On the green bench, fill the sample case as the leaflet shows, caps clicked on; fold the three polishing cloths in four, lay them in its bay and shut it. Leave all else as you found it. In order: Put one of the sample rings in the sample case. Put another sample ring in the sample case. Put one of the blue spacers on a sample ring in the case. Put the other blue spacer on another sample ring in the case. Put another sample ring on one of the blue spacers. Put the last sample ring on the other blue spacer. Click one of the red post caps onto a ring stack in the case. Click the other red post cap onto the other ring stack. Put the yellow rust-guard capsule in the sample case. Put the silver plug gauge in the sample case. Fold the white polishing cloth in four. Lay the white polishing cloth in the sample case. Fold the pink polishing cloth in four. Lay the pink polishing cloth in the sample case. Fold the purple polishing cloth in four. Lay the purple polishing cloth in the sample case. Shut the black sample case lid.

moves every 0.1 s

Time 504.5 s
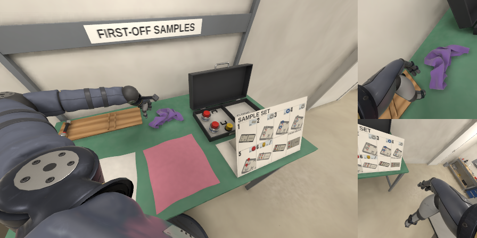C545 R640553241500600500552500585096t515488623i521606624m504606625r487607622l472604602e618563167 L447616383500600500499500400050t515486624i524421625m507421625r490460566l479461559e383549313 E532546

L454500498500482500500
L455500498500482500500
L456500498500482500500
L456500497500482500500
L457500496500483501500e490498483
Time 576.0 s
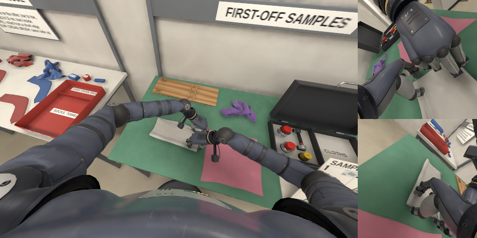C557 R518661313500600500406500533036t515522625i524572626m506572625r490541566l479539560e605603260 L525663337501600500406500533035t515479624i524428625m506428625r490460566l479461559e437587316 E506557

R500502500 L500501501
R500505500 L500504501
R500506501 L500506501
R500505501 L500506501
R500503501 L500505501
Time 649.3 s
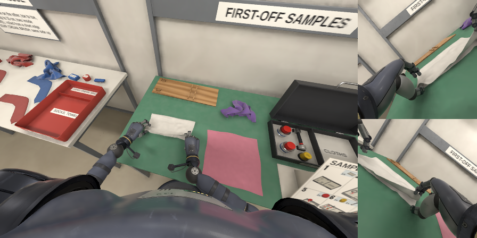C557 R508662324500579561500439579033t515523624i524571626m506572625r490541564l478540558e572624227 L446662342528579554464561430033t515476624i524430626m506428625r490460565l479461559e401615228 E506557

R501499501t500498500r500500502 L501499501m500501500
Lt499503501
Rr500499501l501499501
Rt500501500 L500499500
hold
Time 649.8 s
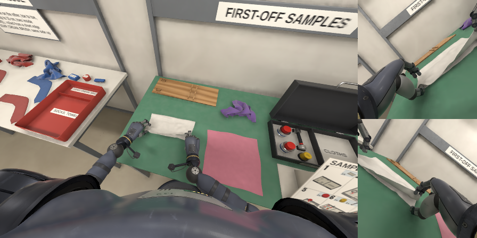C557 R508662324500579561500439579034t515522624i524571626m507571625r490540566l479539560e572624227 L446662342528579554464561430034t515478625i524430626m506429625r490460566l479461559e401615228 E506557

Lt500501500
hold
Lt499500500
R499500499499500500500 L498499496
R499500498497500500500 L497498492499500501500t500499500
R499499497494501500500 L495496489498500502500
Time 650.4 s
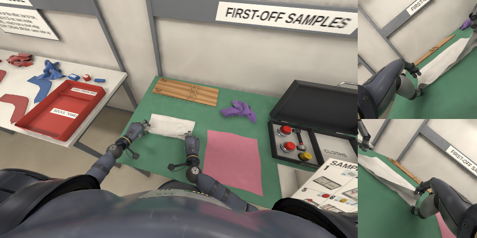C557 R508662324500580559500441580033t515523624i524571626m507571625r490540566l479539560e572624226 L445661341528579554463561429034t514479625i524430626m506429625r490460566l479461559e399613227 E506557

R499499496492501500500 L494494489497502502500
R499500495491500500500 L496492491496504502500
R499500496490499500500 L497491494496506502500
R499500496490500500500 L498491496497507502500
R499500496490500500500e500500506 L498490497497507502500
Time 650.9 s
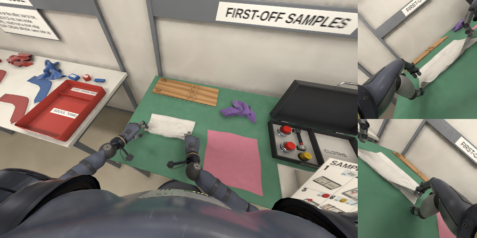C557 R508662321500589545500455589033t515523624i524571626m507571625r490540566l479539560e571624226 L443657336529584547455555429034t515478625i524430626m506429625r490460566l479461559e382601233 E506557

R499500496490500500500 L499489497496507502500
R499501497490500500500 L499489498496507502500
R499501498491500500500 L499491499497506502500
R500501498493500500500 L499492499497505502500
R500501498495500500500 L499493499498504502500
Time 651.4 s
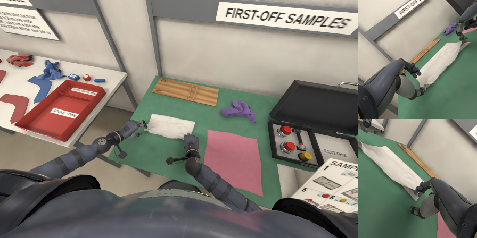C557 R507663319500596529500471596033t515523624i524571626m507571625r490540566l479539560e570625229 L443652334530588538445548432034t515478625i524430626m506429625r490460566l479461559e370587245 E506557

R500501499496500500500 L500494500498503501500
L501497500499502500500
R500500500
hold
hold
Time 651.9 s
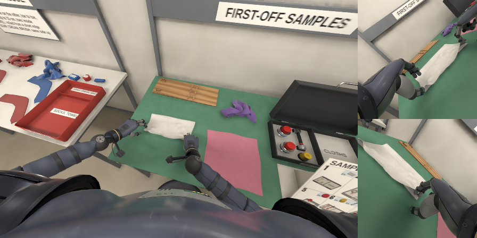C557 R507663318500597526500474597033t515523624i524571626m507571625r490540566l479539560e570625230 L442651335530588536443547433034t515478625i524430626m506429625r490460566l479461559e368584247 E506557

Ri498495500
hold
Ri498495500
Ri499495500
Ri500495500
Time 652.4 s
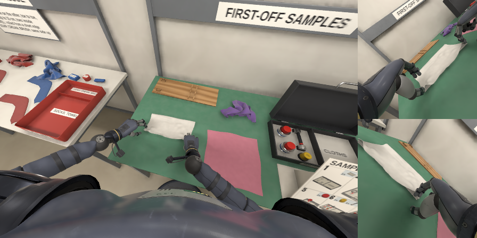C557 R507663318500597526500474597030t515523624i521564626m507571625r490540566l479539560e570625230 L442651335530588536443547433034t515478625i524430626m506429625r490460566l479461559e368584247 E506557

Ri500495500
Ri500495500
Ri499495500
hold
hold
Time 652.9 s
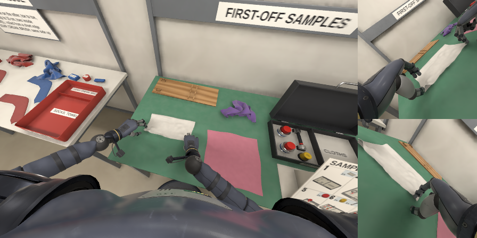C557 R507663318500597526500474597026t515523624i521557626m507571625r490540566l479539560e570625230 L442651335530588536443547433034t515478625i524430626m506429625r490460566l479461559e368584247 E506557

hold
R500491500499498500500t500497500i503513500m500503500 L500500500499502501500t500503500i500496500m500497500
R500483501499495500500 L501500500499505503500
R500481503498492500500t500497500i503514500 L501499501498508504500
R500482505497489499500i501508500 L502499501498509504500
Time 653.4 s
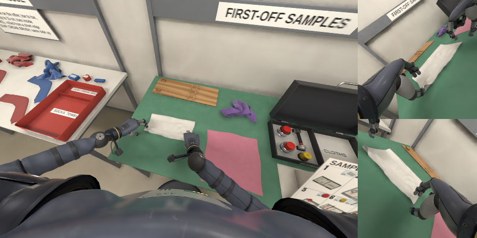C557 R507657319498597524492476597037t515520624i524571626m507574625r490540566l479539560e573624232 L443651335529590531435543437040t515480625i524426626m506426625r490460566l479461559e367581252 E506557

R500484509497487499500 L503499501497511504500
R499488512497486499500e520493528 L504500501497512505500
R499491517497485499500e519492533 L505500501497512506500e500492519
R498492520497485499500 L507499501496513506500
R498493522497485499500 L507499501496513506500
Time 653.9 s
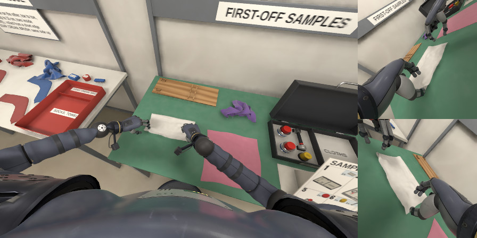C557 R506651327495598518465482592039t515520624i524574626m507574625r490540566l479539560e581621248 L445651334526595519419532452040t515481625i524426626m506426625r490460566l479461559e366577262 E506557

R497494524497485499500 L508499501497512505500
R496495525497485499500 L510500500497512505500
R496496525496485499500 L510500500497512506500
R496496525496485499500 L510499501497512506500
R495497524497485499500 L511499500496513505500
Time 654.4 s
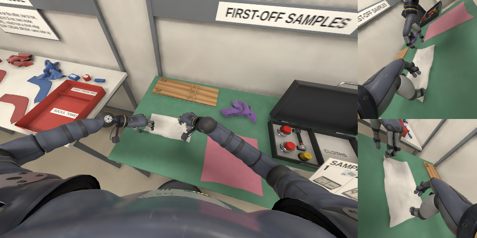C557 R504649340494599510440489579039t515520624i524574626m507574625r490540566l479539560e585613267 L450651334519598509407521470040t515481625i524426626m506426625r490460566l479461559e369579269 E506557

R493498521497486499500 L512499500496513505500
R491499519497486499500 L512500500497512506500
R488500518498485499500 L514500501498512505500
R486502518499485498500 L518501501499513504500
R483504518499485498500 L522502501500514504500
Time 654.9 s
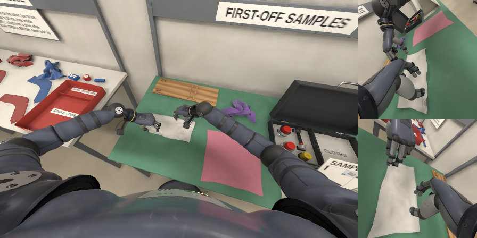C557 R497649351496600504420494560039t515520624i524574626m507574625r490540566l479539560e582605283 L458651334511599501401511493040t515481625i524426626m506426625r490460566l479461559e376584279 E506557

R481505519499485498500 L526503501501514505500
R480507518499485498500 L528505502501513505500
R480509517499485498500 L529506502500513504500
R482511514499486498500 L526508502500513504500
R484513512499486498500 L522510502500512504500
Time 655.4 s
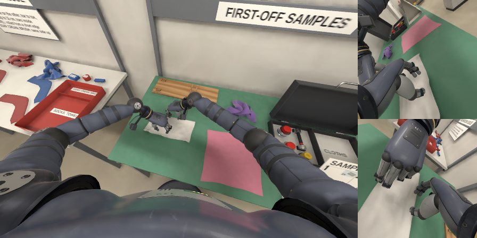C557 R487654359499600501407499536039t515520624i524574626m507574625r490540566l479539560e567599295 L472655335503600500402503518040t515481625i524426626m506426625r490460566l479461559e389590291 E506557

R488515508499488499500 L516513502500510503500
R492516505500492499500 L510515502500507502500
R496516502500496499500 L505515501
R498514501 L503513500
R500509500 L501508499
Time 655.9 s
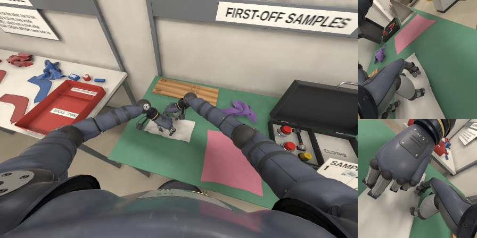C557 R484662362500600500403500526039t515520624i524574626m507574625r490540566l479539560e556597298 L476662336500600500404500526040t515481625i524426626m506426625r490460566l479461559e397594295 E506557

R500503500
L500500500
hold
L500501500
R500502500 L500503500
R500504500 L500506500
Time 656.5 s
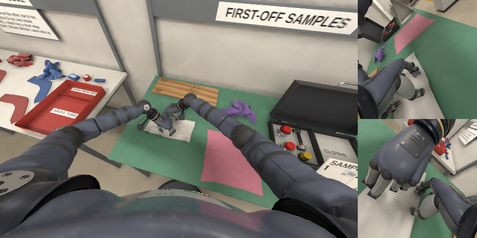C557 R484663362500600500403500526039t515520624i524574626m507574625r490540566l479539560e556597298 L476663336500600500403500526040t515481625i524426626m506426625r490460566l479461559e397594295 E506557

R500505499 L500508500
R500504500 L500508499
L500506499
L500507499
R501501501 L500505500t500499500
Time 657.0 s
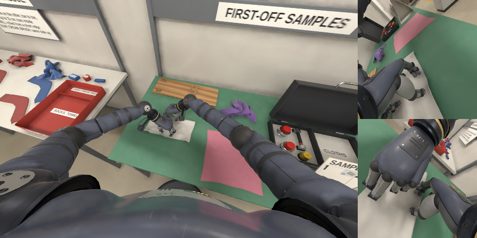C557 R484664362500600500403500526039t515520624i524574626m507574625r490540566l479539560e555598298 L476665337500600500403500526041t515482625i524427625m506426625r490460566l479461559e398595296 E506557

R501503501
L499504500t501498500
R500502500 Li499499500
R500503500 Lt500497500
Lt500497499
hold
R500504501
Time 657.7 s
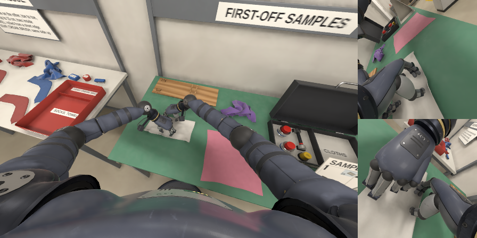C557 R484665362500600500403500526039t515519624i523574626m507574625r490540566l479539560e555598298 L476665337500600500403500526039t515480624i523426625m506426625r490460566l479461559e398595296 E506557

Ri500501499 Li500499500
R501504500
hold
Rm499501501
Rt500504500i500498501m500497501 Lt500497500i500503500m500504500
Rt500505500i500497501m500496500 Lt500496501i500504500m500505500
Rm500495500
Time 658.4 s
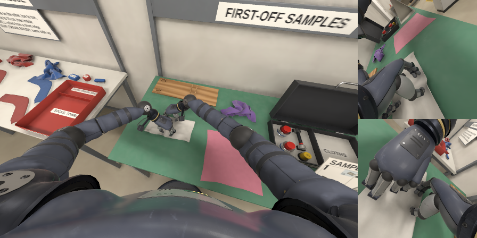C557 R484665362500600500403500526036t515521624i523573625m506572625r490540566l479539560e554598298 L476665337501600500403501526035t515478624i523428625m506429625r490460566l479461559e398595296 E506557

Rt500504500i500495500m500495500 L499504500i500504500m500505500
R501503500t500504500i500495500m500495500 Lt500495500i500504500m500505500
Rt500504500i500495500m500495500 Lt500495500m500505500
Rt500504500i500495500m500495500 Lt500494500i500504500m500505500
R501504501t500504500i500495500m500495500 Lt500494500i500504500m500505500
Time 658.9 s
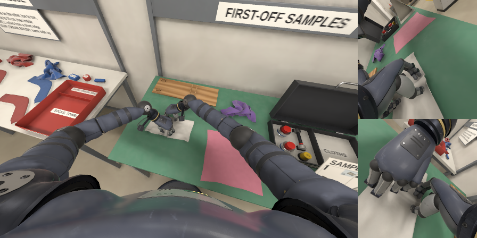C557 R484665362500600500403500526025t515526624i523567625m506565625r490540566l479539560e555598298 L476665337500600500403500526025t515475625i523433625m506436625r490460566l479461559e398595296 E506557

Rt500505500i500495500m500495500 L499504499t500494499m500505500
Rt500505500i500495500m500495500 Lt500494499i500504500m500505500
Rt500505500i500495500m500495500 Lt501494500i500504500m500505500
Rt500505500i500495500m500495500 L500503500m500505500
Rt500505500i500495500m500495500 Lt500496500i500504500m500505500
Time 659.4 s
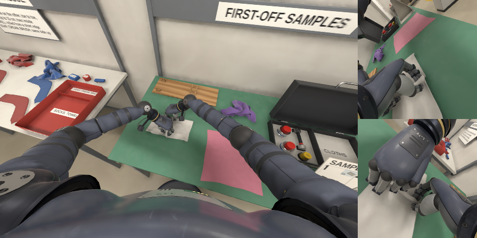C557 R483665362500600500403500526011t515532625i523559625m506557625r490540566l479539560e554598298 L476665337500600500403500526012t515468625i523439625m506443626r490460566l479461559e398595295 E506557

Rt500505500i500495500m500495500 L499504500t500495500m500506500
Rt500506500i500494500m500495500 L499505500t500494500i500504501m500506500
Rt500507500i500494500m500494500 Lt500498499i500504500m500506499
R501505500t500503499i500493499m500494499 Lt500499499i500505500m500501499
Ri500492498 Li500506500
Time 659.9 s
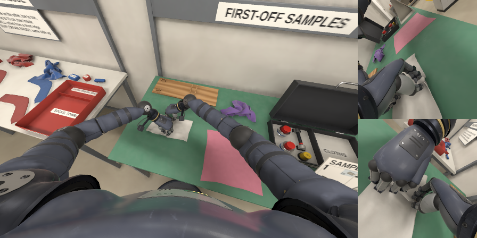C557 R483665362500600500403500526004t515534626i524553627m507553627r490540566l479539560e554598298 L476665337501600500403500526007t515468625i523445626m507448626r490460566l479461559e398595296 E506557

Rt501516495i498492497m499492496r500500499l500500499 L498505500i500505500
R502505500t502527491i496489496m498489494r500500497l500500498 Lm500501500
R502504500t504535485i495486493m498485491l501500497 Lt501486496i499505497m499507497r500500499
Rr500500497 Lt503476492i497510495m499511495r500500497l501500498
Rr500500497l501501497 Lt504469487i497513493m498514492
